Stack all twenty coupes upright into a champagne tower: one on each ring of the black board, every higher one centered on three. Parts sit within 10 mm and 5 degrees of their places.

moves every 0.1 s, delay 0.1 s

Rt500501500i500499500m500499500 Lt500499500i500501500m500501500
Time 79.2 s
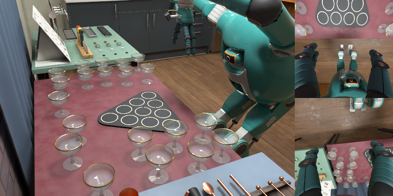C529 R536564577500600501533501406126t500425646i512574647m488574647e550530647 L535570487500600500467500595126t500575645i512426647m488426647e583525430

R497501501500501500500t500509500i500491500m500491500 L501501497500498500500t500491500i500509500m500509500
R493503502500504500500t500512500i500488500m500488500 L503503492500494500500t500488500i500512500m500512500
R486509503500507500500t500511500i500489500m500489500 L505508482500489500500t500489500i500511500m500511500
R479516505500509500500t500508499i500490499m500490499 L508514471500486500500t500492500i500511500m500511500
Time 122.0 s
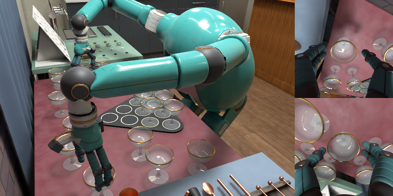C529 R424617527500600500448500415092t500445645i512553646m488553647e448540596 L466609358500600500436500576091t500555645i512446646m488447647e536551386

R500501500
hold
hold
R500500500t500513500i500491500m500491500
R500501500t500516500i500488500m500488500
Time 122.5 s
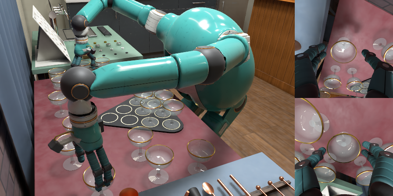C529 R424618527500600500448500415091t500445645i512553646m488553647e448540596 L466609358500600500436500576091t500555645i512446646m488447647e536551386

Ri500488500m500488500
Rt500494500i500495500m500495500
Rt500495500i500498500m500499500
Rt500501500i500497500m500498500
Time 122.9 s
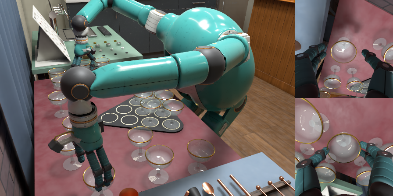C529 R424618527500600500448500415075t500452646i512544647m488544647e448540596 L466609358500600500436500576091t500555645i512446646m488447647e536551386

Rt500507500i500494500m500494500
R500499500
R500494500t500509500i500491500m500491500
R501486499
R504475496500498500500t500510499m500492499
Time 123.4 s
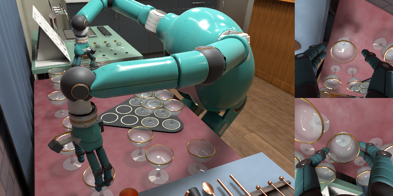C529 R424617527500600500448500415072t500453646i512542647m488542647e448540597 L466609358500600500436500576091t500555645i512446646m488447647e536551386

R509468490500496500500i500492499m500493499
R518471480500493500500t500510500
R527478470500490500500e492487479
R531485465500489500500e490485473
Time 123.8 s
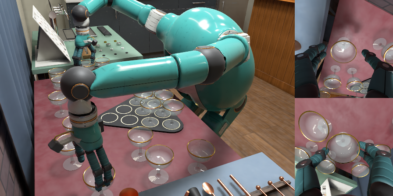C529 R428605523500600500453500412072t500453645i512542647m488542647e448538595 L466609358500600500436500576091t500555645i512446646m488447647e536551386

R532490463500488500500e489486469
R533494463500487500500e489487465
R534495462500488500500
R533496462500488500500
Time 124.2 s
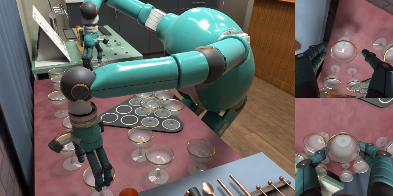C529 R442601507500600500469500405072t500453646i512542647m488542647e443531582 L466610358500600500436500576091t500555645i512446646m488447647e536551386

R533497462500487500500
R533498463500487500500e495489456
R533499463500488499500e498489454
R533501462499488499500e500493454
